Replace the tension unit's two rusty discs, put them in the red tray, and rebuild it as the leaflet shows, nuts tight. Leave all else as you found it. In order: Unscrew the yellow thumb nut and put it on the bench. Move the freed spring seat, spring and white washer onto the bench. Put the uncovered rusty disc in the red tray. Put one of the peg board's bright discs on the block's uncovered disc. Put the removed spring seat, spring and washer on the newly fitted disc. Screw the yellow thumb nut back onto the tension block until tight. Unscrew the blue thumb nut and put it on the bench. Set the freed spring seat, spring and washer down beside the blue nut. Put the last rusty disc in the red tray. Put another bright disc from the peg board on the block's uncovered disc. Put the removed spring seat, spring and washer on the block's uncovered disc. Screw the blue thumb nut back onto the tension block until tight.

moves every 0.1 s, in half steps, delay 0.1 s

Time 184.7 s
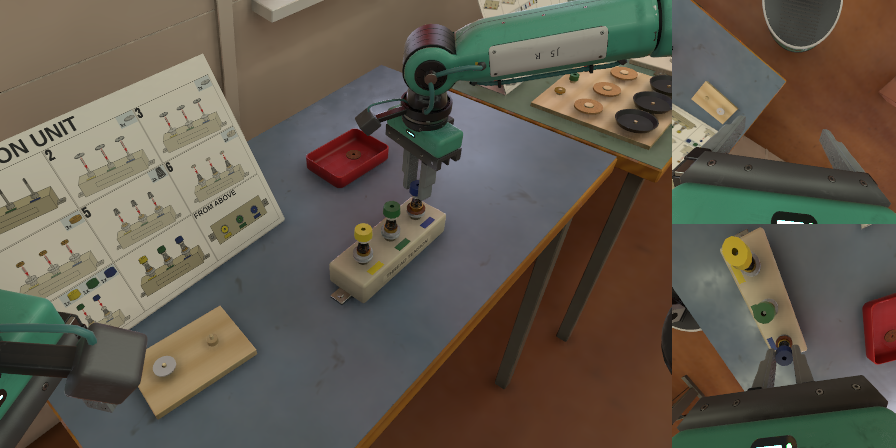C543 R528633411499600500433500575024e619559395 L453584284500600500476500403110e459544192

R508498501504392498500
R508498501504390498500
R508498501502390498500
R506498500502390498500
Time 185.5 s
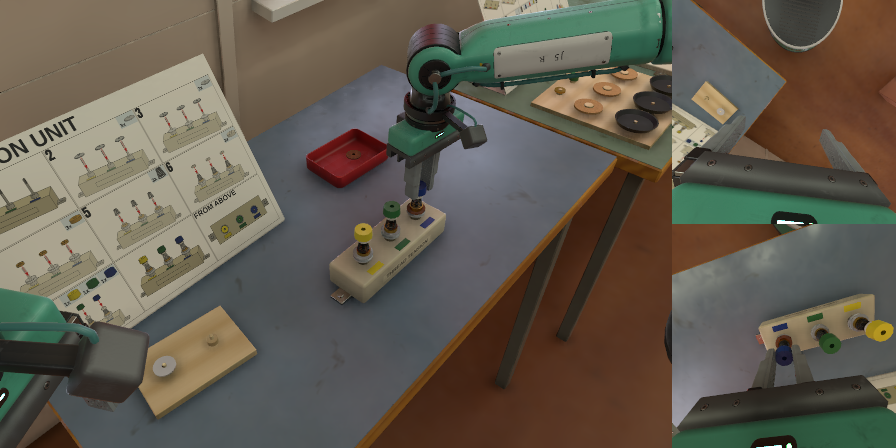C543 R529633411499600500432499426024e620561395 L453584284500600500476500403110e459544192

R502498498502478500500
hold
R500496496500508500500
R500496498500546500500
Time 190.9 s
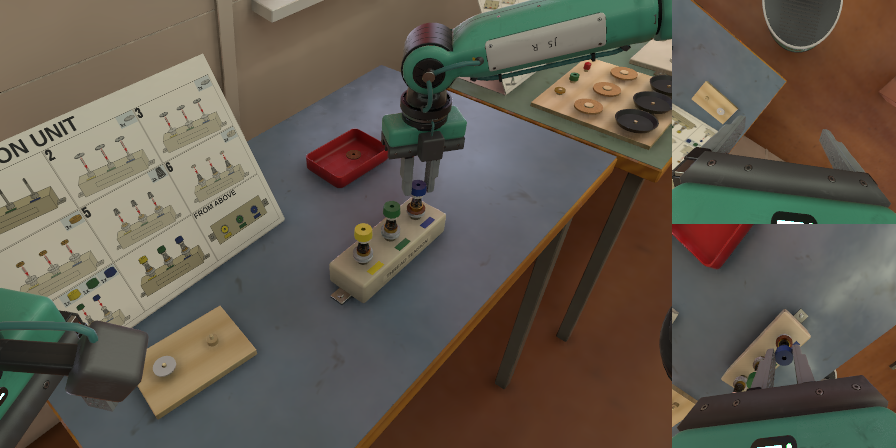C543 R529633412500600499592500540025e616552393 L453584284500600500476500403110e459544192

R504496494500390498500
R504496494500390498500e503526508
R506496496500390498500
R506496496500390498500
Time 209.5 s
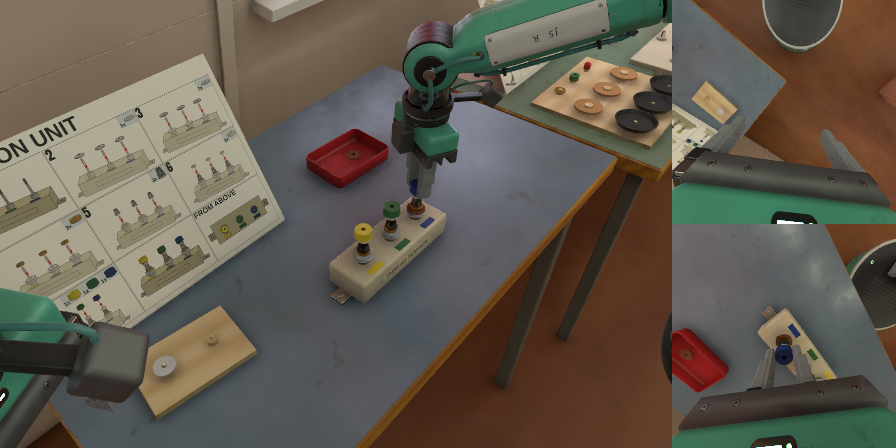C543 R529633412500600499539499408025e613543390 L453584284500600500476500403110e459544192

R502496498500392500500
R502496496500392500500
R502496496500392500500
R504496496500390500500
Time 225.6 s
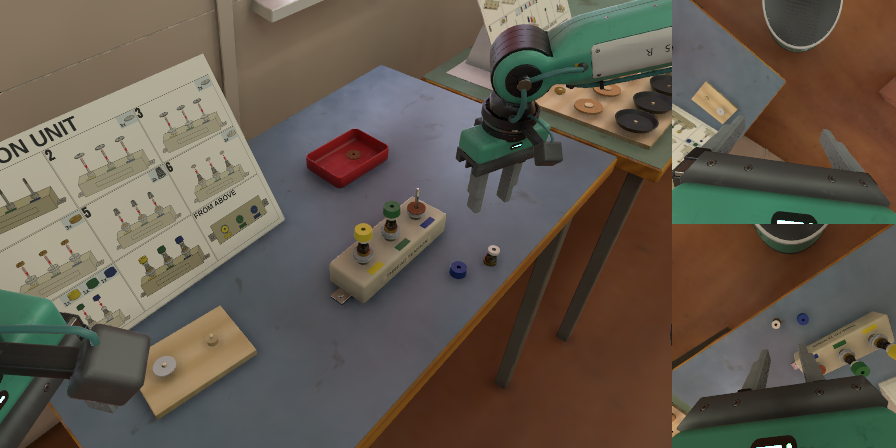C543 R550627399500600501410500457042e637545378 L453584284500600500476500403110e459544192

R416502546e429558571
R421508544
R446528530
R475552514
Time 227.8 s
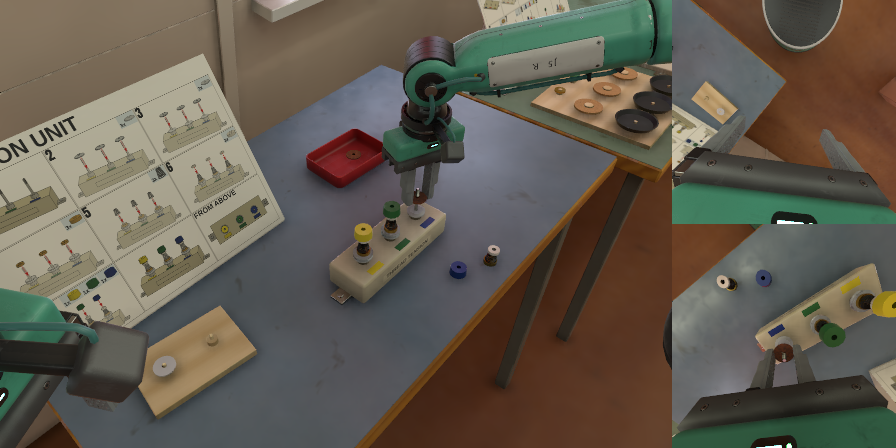C543 R529636412500600501410500457027e618559395 L453584284500600500476500403110e459544192

R493446512500502500500
R475468536500506500500
R457490561500510500500
R448502576500510500500
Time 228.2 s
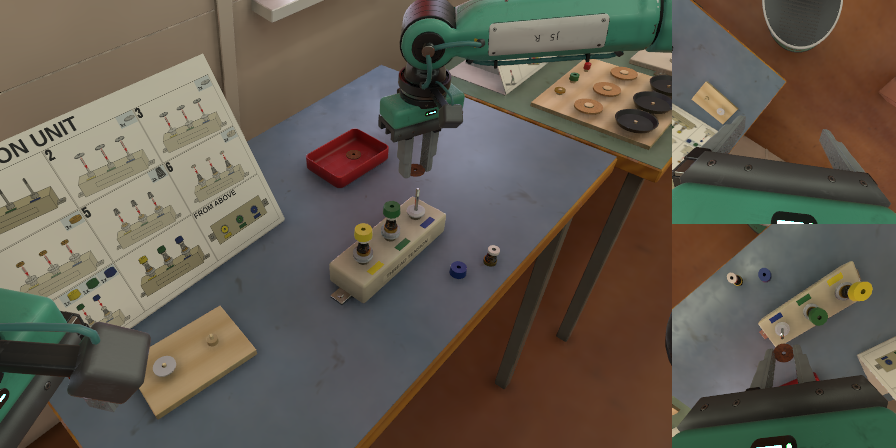C543 R525625418499600500409500460027e614564398 L453584284500600500476500403110e459544192

R446506582502512500500
R446506582502512500500
R446508582502512500500e402636527
R448510580502512500500e389624514
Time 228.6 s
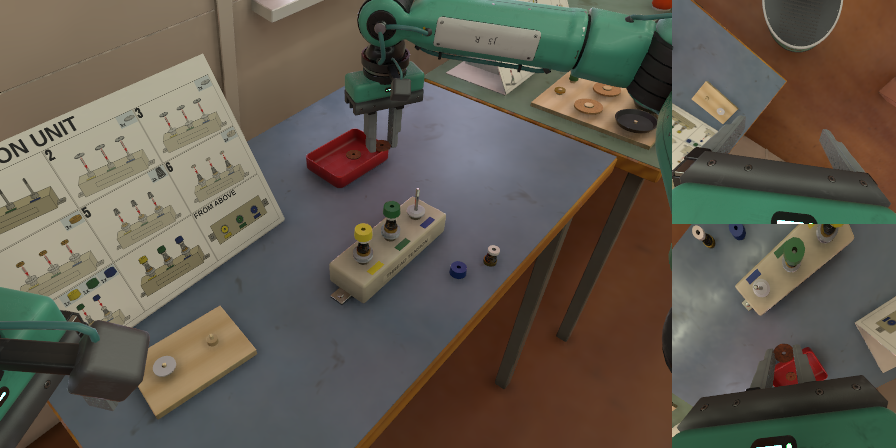C543 R514626434499600500406499467027e602582404 L453584284500600500476500403110e459544192

R446512576502512500500e383594503
R453534565502510498500
R462554551504508498500
R480566529
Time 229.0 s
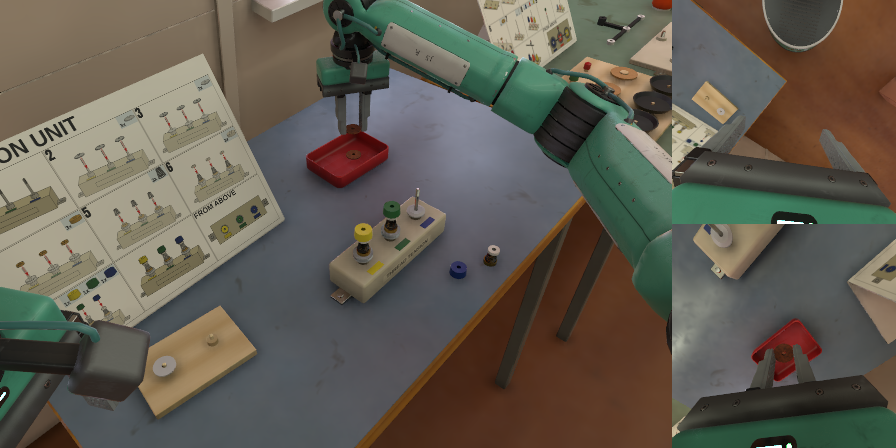C543 R502631451500600499403499475027e580602406 L453584284500600500476500403110e459544192

R495566508
R504550500
R502526498
R500508498
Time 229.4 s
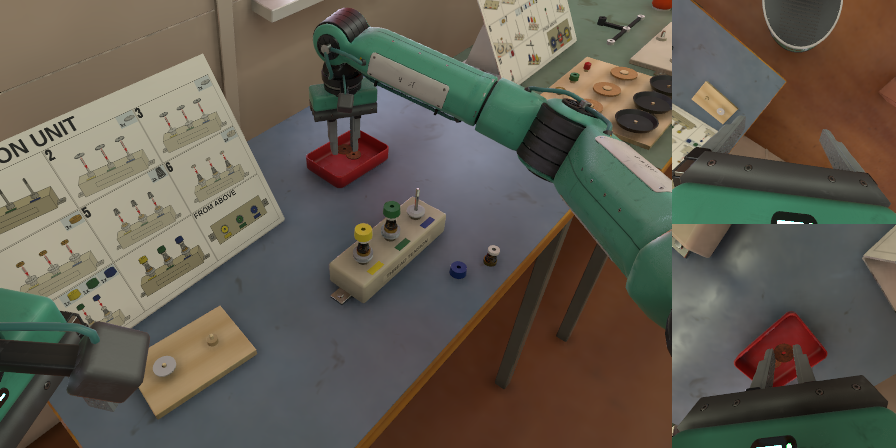C543 R499645455500600501403500477027e577606405 L453584284500600500476500403110e459544192

hold
hold
hold
R502514496
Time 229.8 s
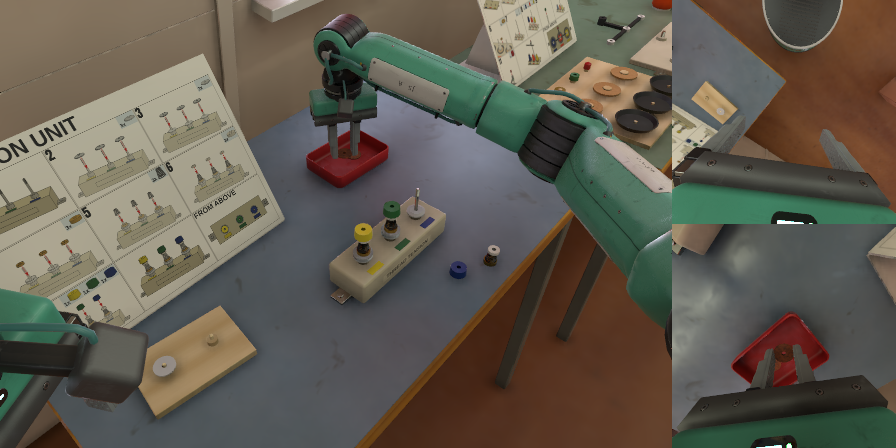C543 R499646456500600501403500477027e577606405 L453584284500600500476500403110e459544192

R502532496
R502538498
R502532498
R502522498
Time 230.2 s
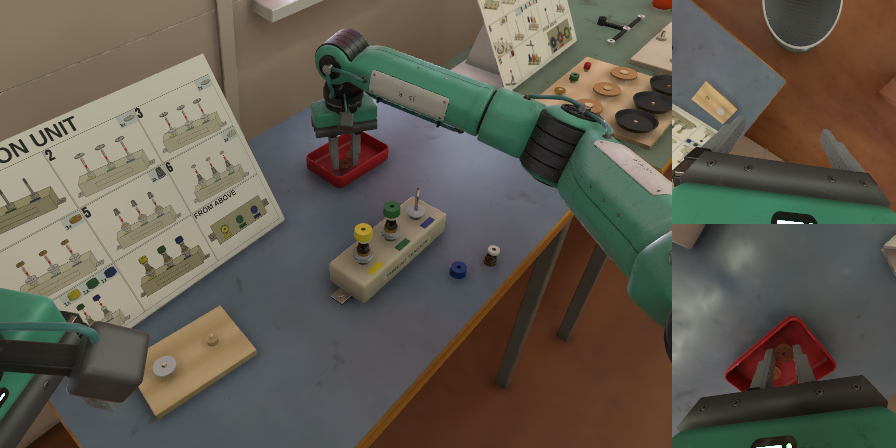C543 R499654456500600501403500477027e578608404 L453584284500600500476500403110e459544192

R502512496
R502504496
hold
hold
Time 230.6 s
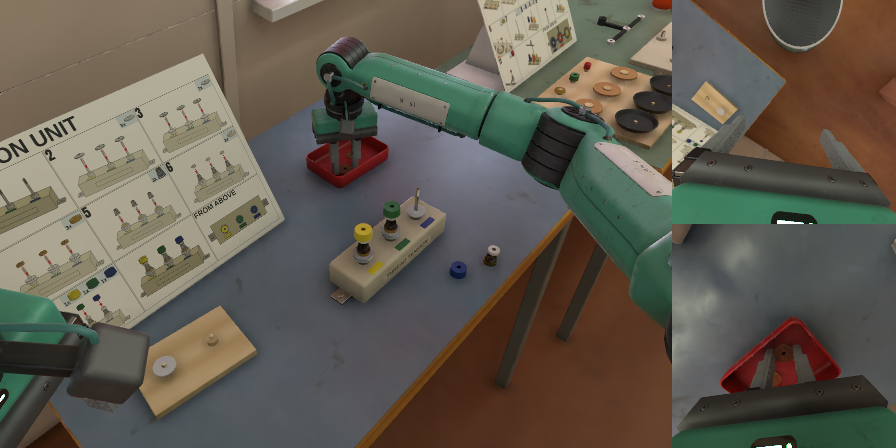C543 R499655455499600501403500477027e578609404 L453584284500600500476500403110e459544192

R502498498500500500500
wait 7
R502496498500500500510
R502496498500500500505
hold
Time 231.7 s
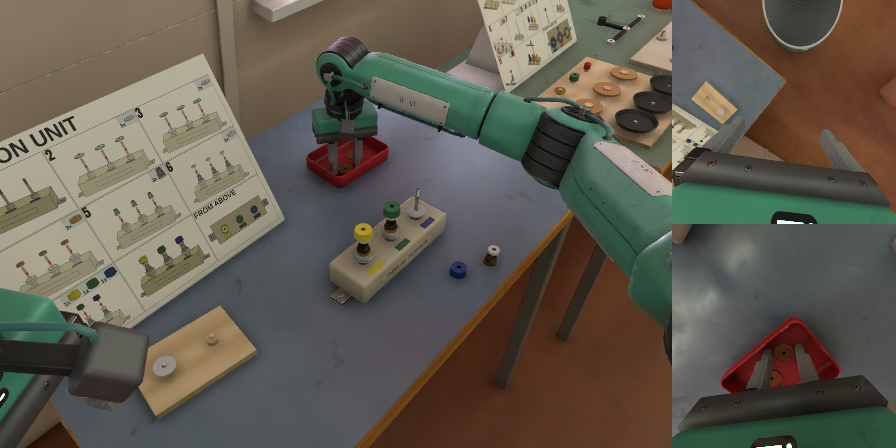C543 R499655456499600501403500477037e578609404 L453584284500600500476500403110e459544192

R500486496
R500468496
R500440496
R498412494500500500510
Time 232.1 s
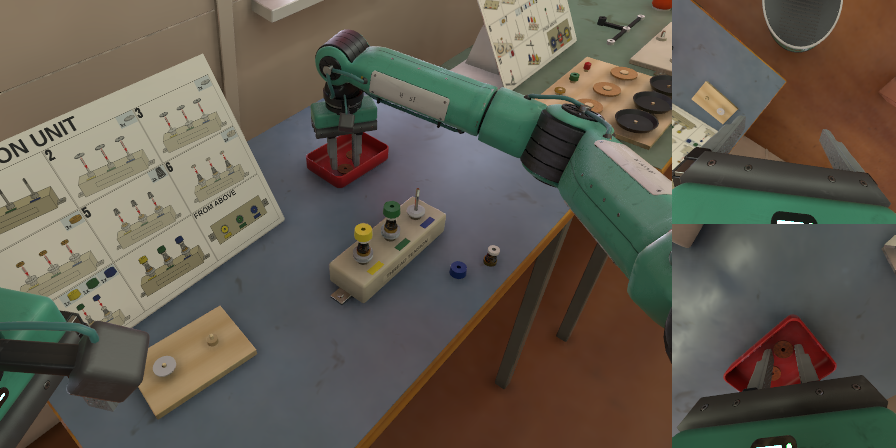C543 R499651455500600501403500477032e578608405 L453584284500600500476500403110e459544192

R488412473
R472430444
R460458423500498500500
R452482410
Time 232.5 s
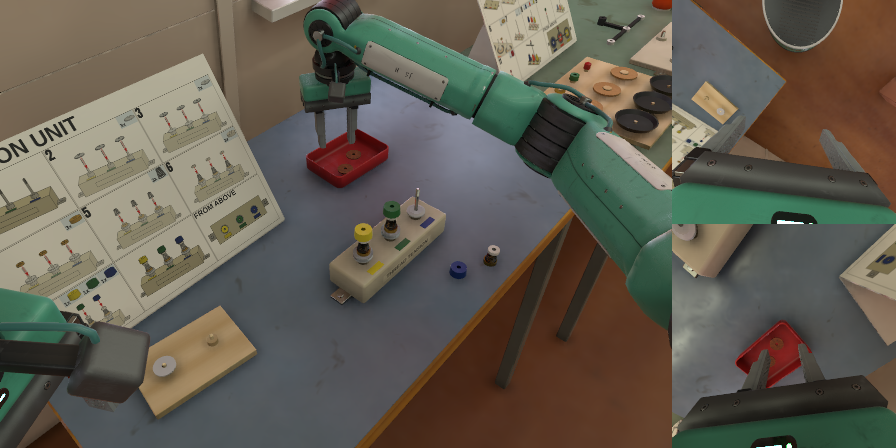C543 R495634448499600501403500477042e576604405 L453584284500600500476500403110e459544192

R451496404498498500500e476510496
R453500406e476506496
R451498406500498500500e470498498
R449498404e462502495
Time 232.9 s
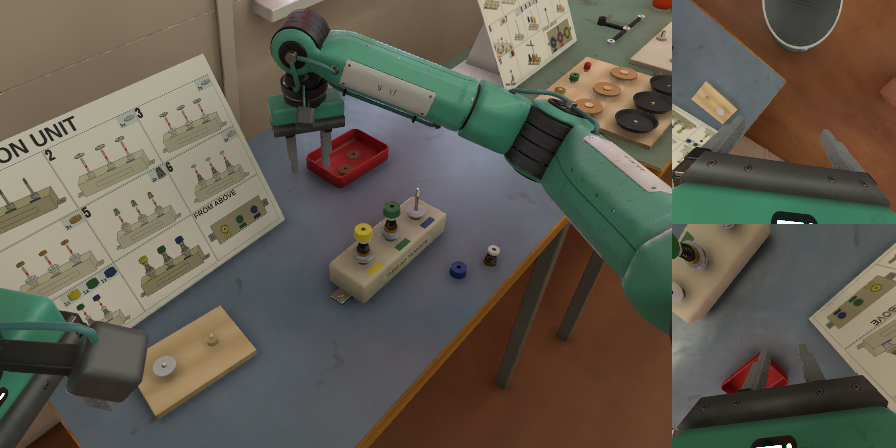C543 R484634427500600501403500475042e572606405 L453584284500600500476500403110e459544192

R449496404498498502500e458500495
R451498404e454504493
R451498406498498500500e449502490
R451498406e443502488
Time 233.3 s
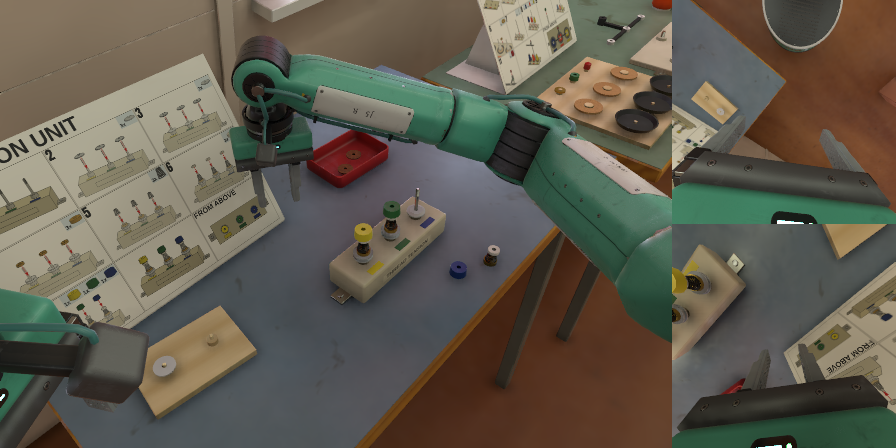C543 R473634407499600501403500474042e564606404 L453584284500600500476500403110e459544192

R451496404500498500500e443494488
R451496404e443484488
R449496404500498502500e439488483
R451498404e433498477
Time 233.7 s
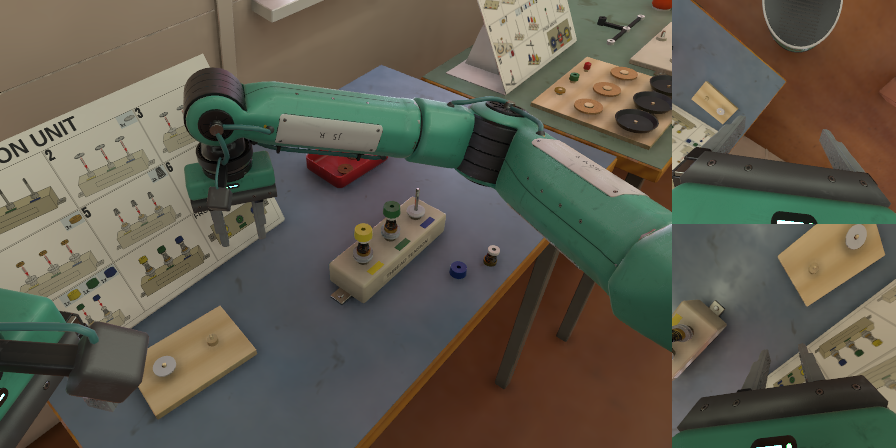C543 R461633386500600501404500473042e552604401 L453584284500600500476500403110e459544192

R451498406498498500500e432490475
R451498406498496500500
R451498406e428492467
R451500404e430486465
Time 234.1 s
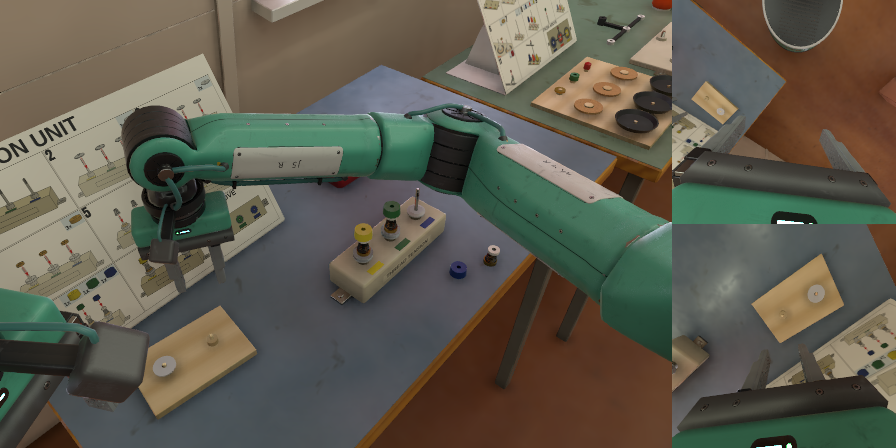C543 R450634366500600501404500471042e537602396 L453584284500600500476500403110e459544192

R456512415500498502500
R465536427
R477550452
R490550477500500500500
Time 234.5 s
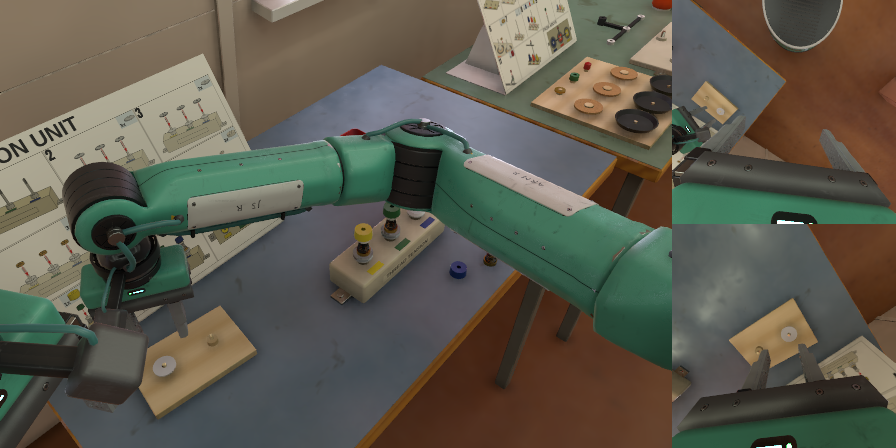C543 R440641348500600501405500470042e523603388 L453584284500600500476500403110e459544192

R499536492
R502516496
hold
hold
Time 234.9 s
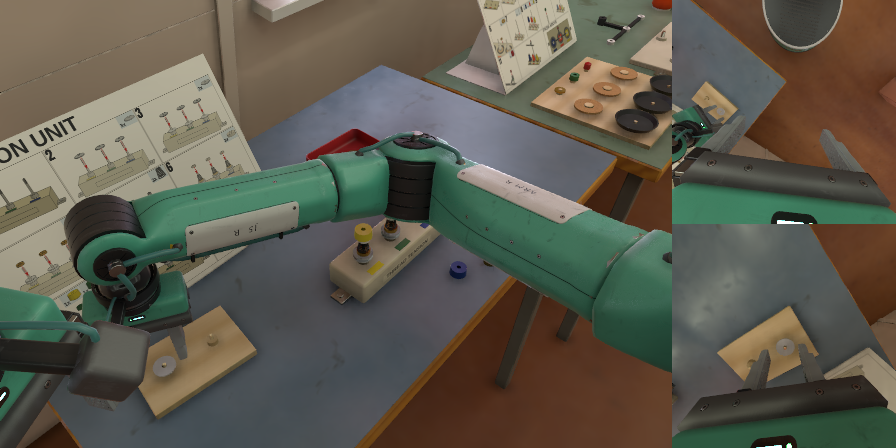C543 R440646347500600501405500470042e523605387 L453584284500600500476500403110e459544192

hold
R502498500
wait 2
R500500496
R500514498
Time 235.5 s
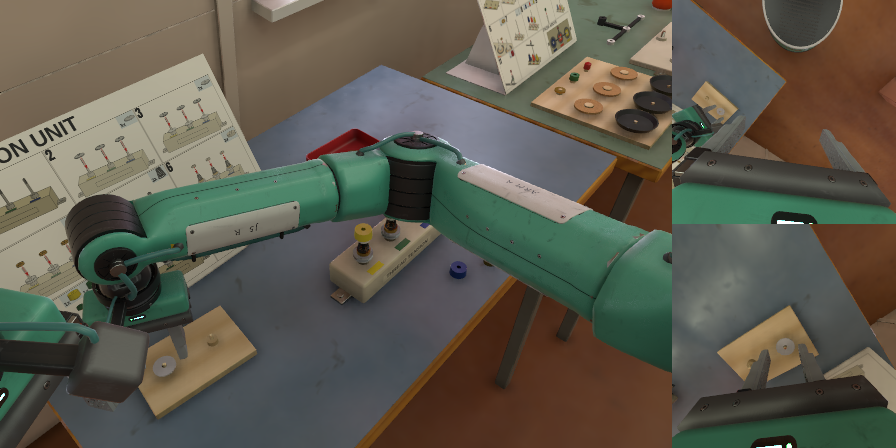C543 R440646347500600501405500470042e523606387 L453584284500600500476500403110e459544192

R500528500
R500528502
R500520500
R502508498
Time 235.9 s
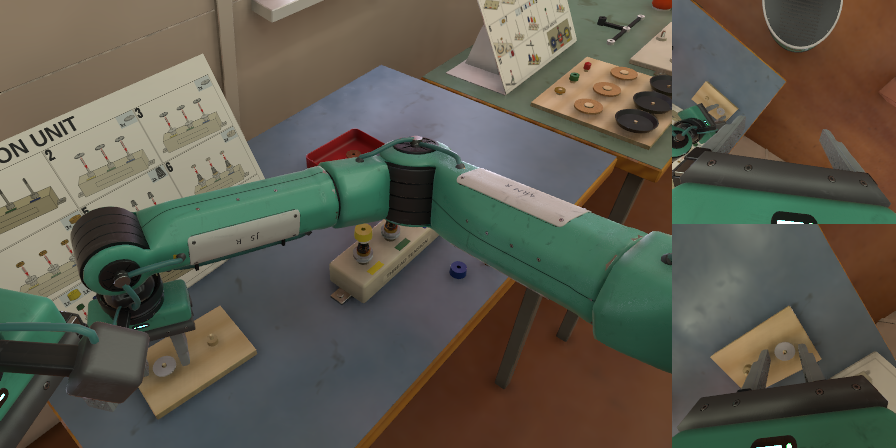C543 R439651348500600501405500470042e524608387 L453584284500600500476500403110e459544192

hold
R502498498
R502498498500500500477
hold
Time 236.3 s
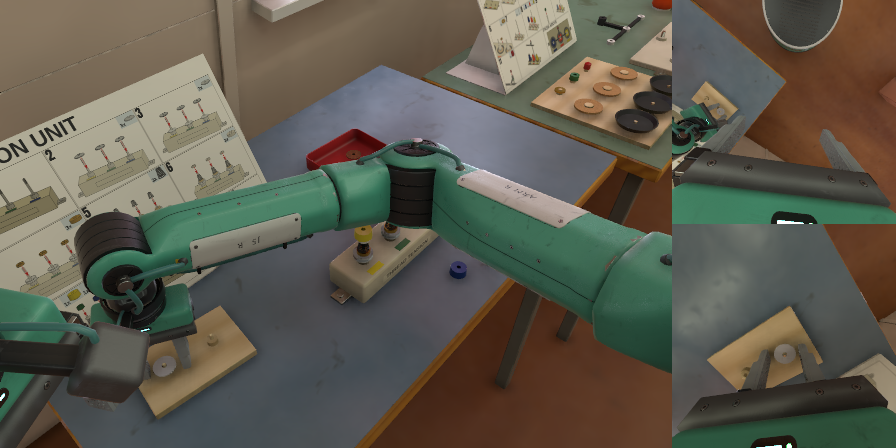C543 R440652348500600501405500470042e524608387 L453584284500600500476500403110e459544192

hold
hold
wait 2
R500480498
R500458498
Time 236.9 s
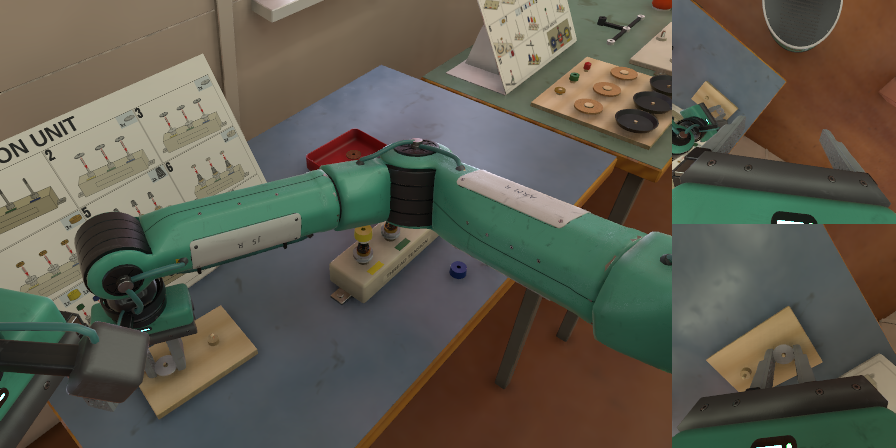C543 R440652348500600500405500470027e524608387 L453584284500600500476500403110e459544192

R500432496
R504416496
R512408505
R525412516500498500500e513444517
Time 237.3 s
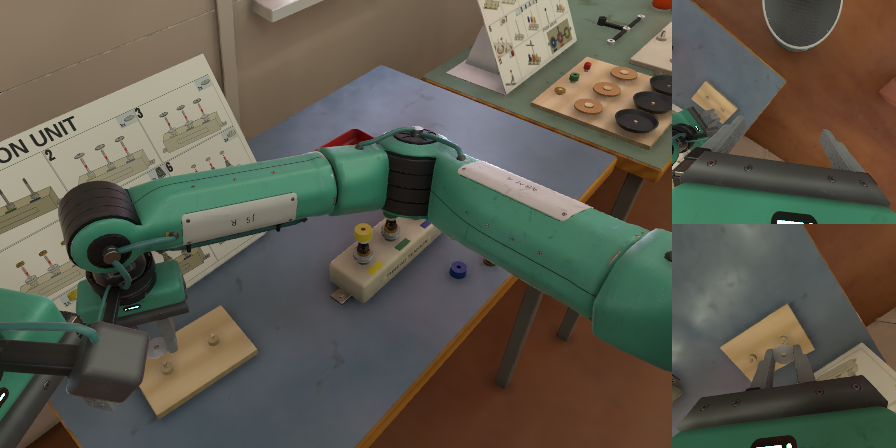C543 R440639348499600501405500470027e523603387 L453584284500600500476500403110e459544192

R552436534e540448533
R576464552500498500500
R588484561500496500500
R588494563500496498500
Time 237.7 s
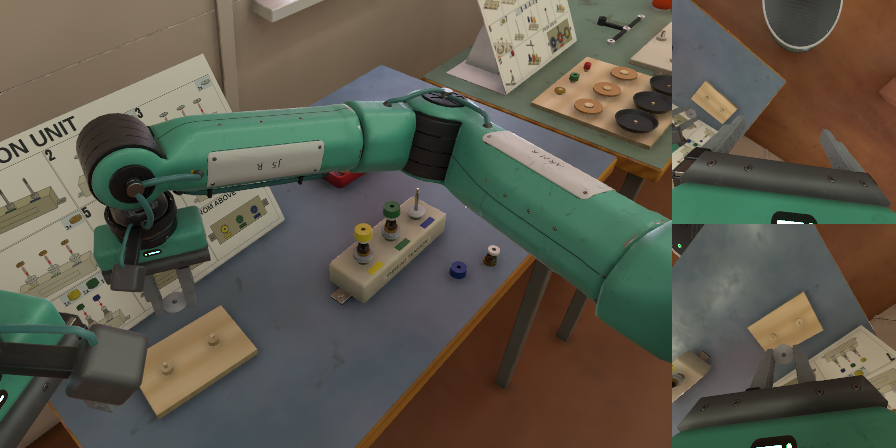C543 R450626355499600501405499468027e532594395 L453584284500600500476500403110e459544192

R588498561500496498500
R588498561500496500500
R590498561500496500500
R590496561500496498500
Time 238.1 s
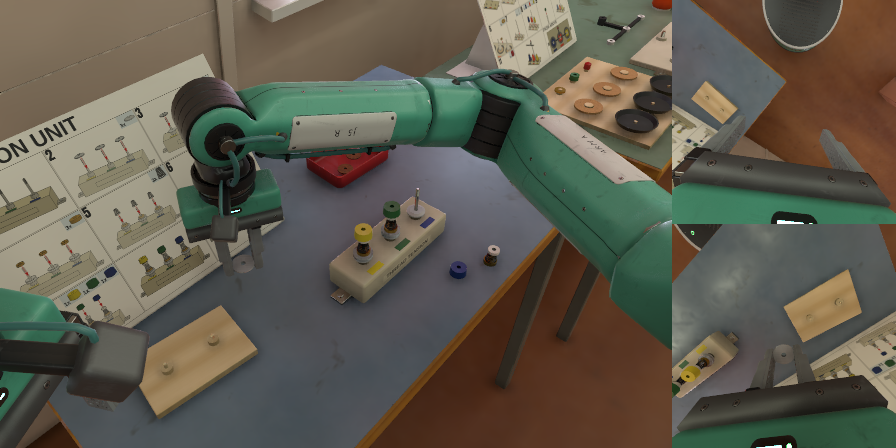C543 R472625371499600501406499465027e560592405 L453584284500600500476500403110e459544192

R588496561500496498500
R590498561500496500500
R590496563502496500500
R590496561502496500500
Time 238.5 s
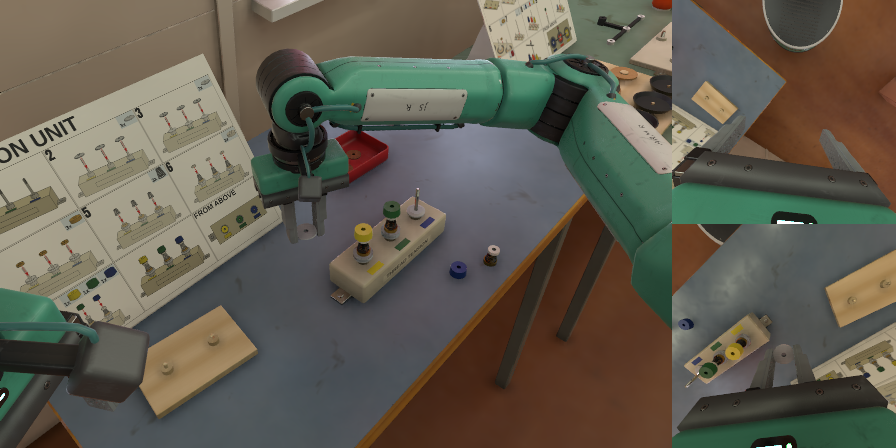C543 R489625383499600500407499462027e578590407 L453584284500600500476500403110e459544192

R588496561500496498500
R590496563500496498500
R590498563500496500500
R588498559
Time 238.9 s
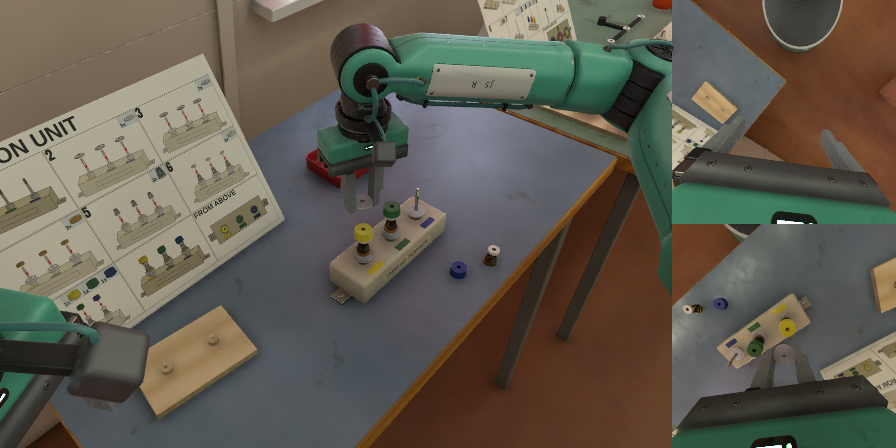C543 R511625399499600500409500459027e606584403 L453584284500600500476500403110e459544192

R582498556502498500500
R571502547502496498500
R546514529
R519524511
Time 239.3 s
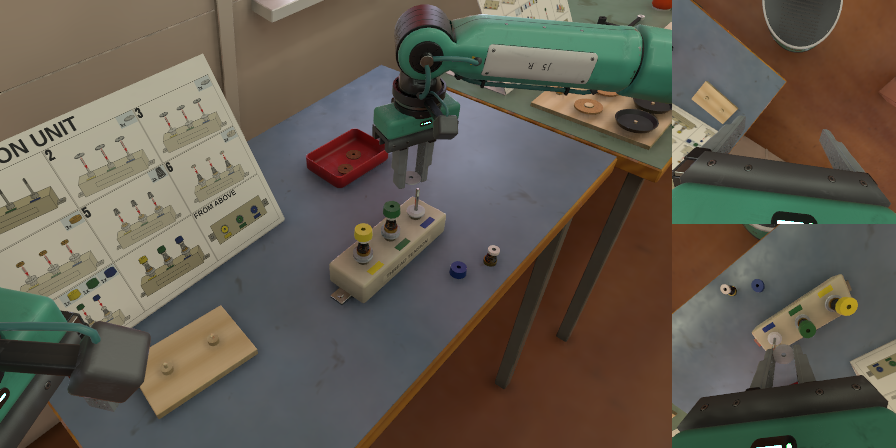C543 R526626410499600501410500457027e619580399 L453584284500600500476500403110e459544192

R506520502
hold
R502500498
hold
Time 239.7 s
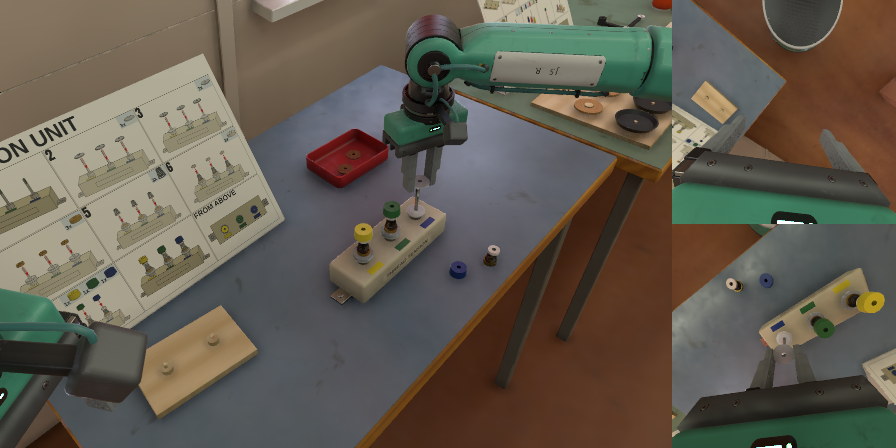C543 R529630412500600501410500457027e621579398 L453584284500600500476500403110e459544192

hold
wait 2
R500500496
R500504496
R500508496
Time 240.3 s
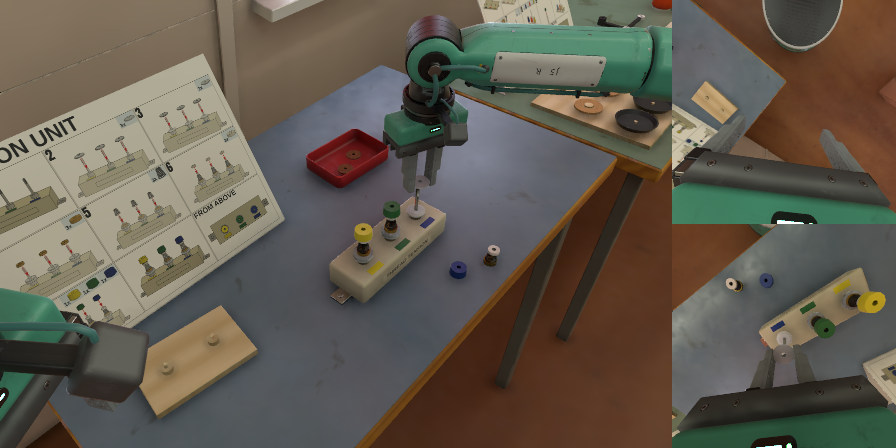C543 R529631412500600501410500457027e621579398 L453584284500600500476500403110e459544192

R502508498
R502508498
R502508498
R502508496
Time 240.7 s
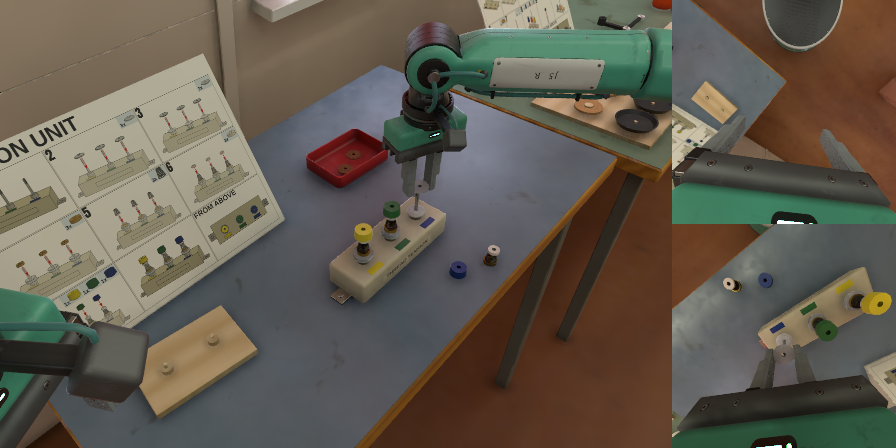C543 R529633412500600501410500457027e621578398 L453584284500600500476500403110e459544192

R502510498
R502498498500500500500
hold
hold
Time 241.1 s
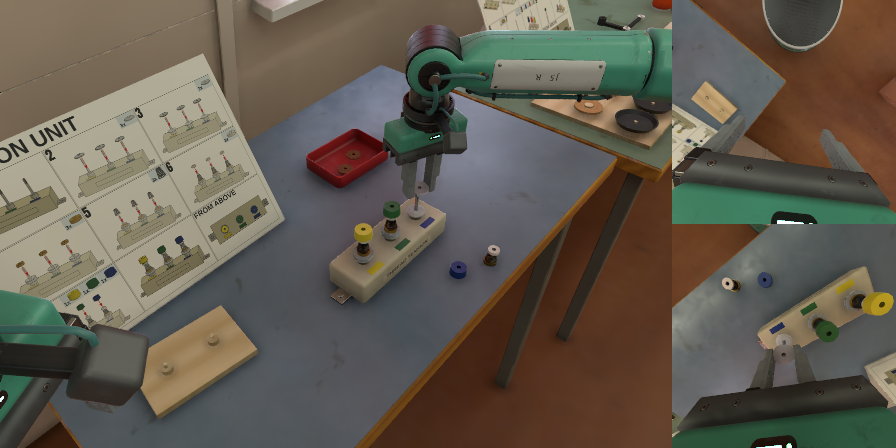C543 R529633412499600501410500457027e621578397 L453584284500600500476500403110e459544192

hold
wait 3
R500498498
R498496500
R498500500
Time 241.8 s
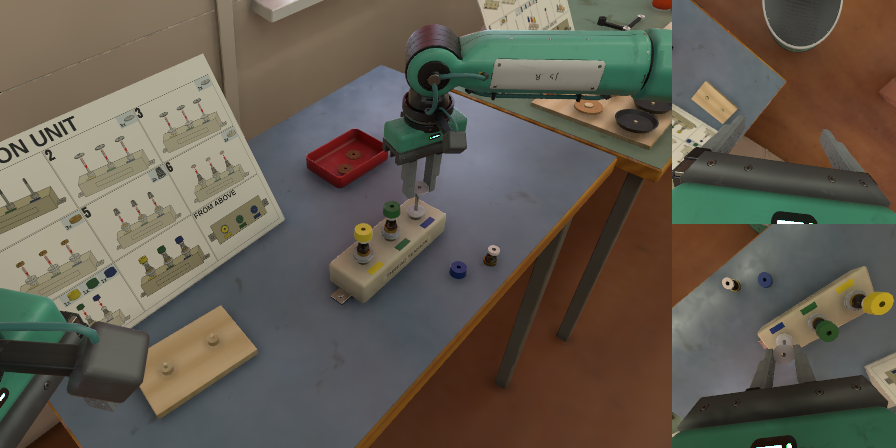C543 R528633412499600501410500457027e621578398 L453584284500600500476500403110e459544192

R500504498
R502506498
R502506498
R502508498
